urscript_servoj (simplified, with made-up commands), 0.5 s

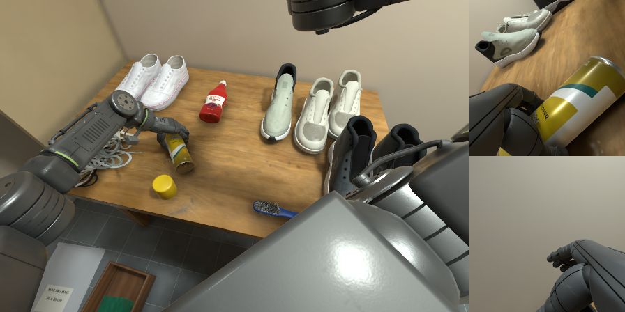R joints 9 130 9 140 -133 76 -2, 470 -354 442, 94 3 -33, 8 -99 15, 81, tips 13 -10 103, 18 89 104, 3 90 105, -11 90 102, -24 88 86. L joints 73 -3 -84 39 109 -65 -70, 566 -99 28, 0 0 -100, 19 98 0, 49, tips 14 -11 104, 17 -72 105, 3 -72 105, -11 -72 102, -23 -73 92. Torso joints 644. Camera 115 -41 544, 49 -31 -82, -54 -84 0
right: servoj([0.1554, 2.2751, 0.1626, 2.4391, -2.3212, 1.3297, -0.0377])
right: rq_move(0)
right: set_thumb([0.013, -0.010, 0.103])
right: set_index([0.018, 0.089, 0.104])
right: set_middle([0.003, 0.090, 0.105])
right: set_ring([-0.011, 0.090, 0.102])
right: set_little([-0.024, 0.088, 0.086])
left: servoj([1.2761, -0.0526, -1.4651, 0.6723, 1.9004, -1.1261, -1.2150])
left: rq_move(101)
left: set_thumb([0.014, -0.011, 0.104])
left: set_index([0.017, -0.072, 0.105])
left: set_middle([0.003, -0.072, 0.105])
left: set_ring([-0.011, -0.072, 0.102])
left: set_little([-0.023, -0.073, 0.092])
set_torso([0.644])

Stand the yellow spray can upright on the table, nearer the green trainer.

right: servoj([0.1570, 2.2745, 0.1619, 2.4390, -2.3207, 1.3292, -0.0387])
left: servoj([1.3793, 0.0323, -1.4317, 0.9731, 1.8537, -1.0177, -1.1197])
left: rq_move(148)
left: set_thumb([0.013, -0.044, 0.095])
left: set_index([0.018, -0.053, 0.102])
left: set_middle([0.003, -0.061, 0.103])
left: set_ring([-0.010, -0.068, 0.102])
left: set_little([-0.023, -0.075, 0.092])
